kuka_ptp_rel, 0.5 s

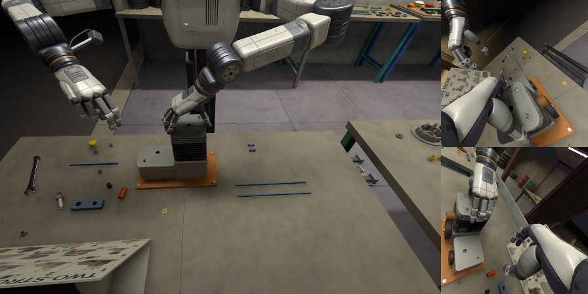R joints 72 72 -73 110 92 -45 -10, 544 -257 271, 12 12 -99, 70 69 17, 51, tips 15 13 125, 24 80 126, 6 80 126, -10 40 66, -21 40 60. L joints 91 22 -102 93 105 -46 -27, 500 -55 210, 1 3 -100, 1 100 3, 96, tips 14 15 122, 21 -105 124, 4 -100 126, -12 -100 122, -28 -98 106. Torso joints 730. Base. Camera 992 -19 626, -69 10 -72, 9 99 5

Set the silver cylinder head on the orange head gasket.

R: PTP_REL {A1 0.10, A2 -0.13, A3 0.04, A4 -0.14, A5 0.06, A6 -0.17, A7 0.00}
R: GRIP(50.7)
L: PTP_REL {A1 0.69, A2 -0.18, A3 -1.18, A4 -0.19, A5 1.05, A6 0.88, A7 -0.57}
L: SET_thumb({thumb_x 2.4, thumb_y 33.7, thumb_z -5.8})
L: SET_index({index_x 0.1, index_y -15.6, index_z -4.8})
L: SET_middle({middle_x 0.1, middle_y -11.4, middle_z 0.5})
L: SET_ring({ring_x -0.5, ring_y -7.6, ring_z -0.2})
SET_torso({t1 -1.0})
